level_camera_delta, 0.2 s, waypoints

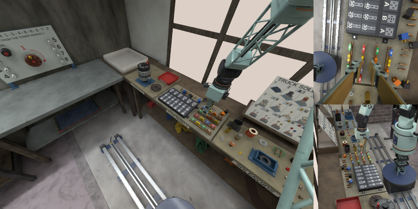R 361 618 489, 0 100 0, 72 0 69, 23. Base. Camera 711, 0 74 67, 100 0 0

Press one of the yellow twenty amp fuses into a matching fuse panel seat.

R493521493 B500499500
